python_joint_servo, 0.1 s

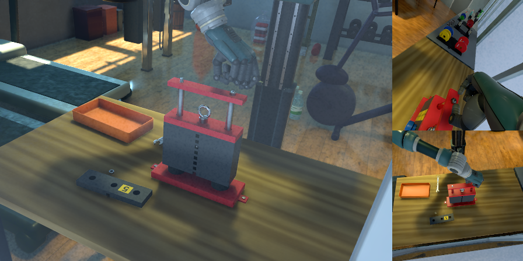R joints 93 38 -110 105 -76 38 153, 479 16 1092, 0 -1 -100, 10 99 -1, 12, tips 17 28 106, 17 66 108, 7 44 74, -10 40 66, -21 39 59. Torso joints 881. Base. Camera 1184 241 1395, -80 -35 -49, -44 90 7
arm.servo_j([1.623, 0.656, -1.917, 1.824, -1.327, 0.657, 2.670])
arm.gripper.move(0.012)
arm.move_thumb(0.017, 0.028, 0.106)
arm.move_index(0.017, 0.066, 0.108)
arm.move_middle(0.007, 0.044, 0.074)
arm.move_ring(-0.010, 0.040, 0.066)
arm.move_little(-0.021, 0.039, 0.059)
torso.move(0.881)
base.move(0.000, 0.000, 0.000)

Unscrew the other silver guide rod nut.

arm.servo_j([1.612, 0.653, -1.920, 1.817, -1.331, 0.651, 2.662])
arm.move_index(0.017, 0.066, 0.107)
